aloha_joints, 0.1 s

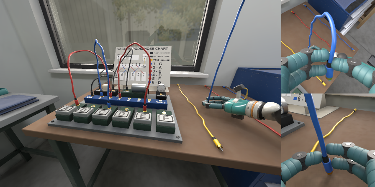R joints 19 41 -10 86 -99 19 -133, 609 -322 38, 89 38 -26, 40 -92 4, 7, tips 0 -16 130, 12 4 131, -12 12 130. L joints 112 11 -35 60 -102 81 -72, 491 -234 457, 25 -66 -71, -84 -51 18, 2, tips 0 12 130, 12 -6 132, -12 -8 130. Torso joints 481. Base. Head 0 23. Camera 201 0 251, 92 0 -39, 0 -100 0
[1.947, 0.190, -0.617, 1.049, -1.782, 1.422, -1.263, 0.02, 0.000, 0.012, 0.130, 0.012, -0.006, 0.132, -0.012, -0.008, 0.130, 0.334, 0.721, -0.172, 1.504, -1.728, 0.339, -2.316, 0.05, 0.000, -0.016, 0.130, 0.012, 0.004, 0.131, -0.012, 0.012, 0.130, 0.481, 0.000, 0.000, 0.000, 0.000, 0.402]

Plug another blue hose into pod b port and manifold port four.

[1.946, 0.191, -0.617, 1.050, -1.782, 1.421, -1.263, 0.00, 0.000, 0.002, 0.123, 0.012, 0.005, 0.125, -0.012, -0.001, 0.126, 0.334, 0.721, -0.172, 1.503, -1.728, 0.339, -2.316, 0.00, 0.000, -0.011, 0.128, 0.012, 0.002, 0.130, -0.012, 0.010, 0.129, 0.481, 0.000, 0.000, 0.000, 0.000, 0.402]
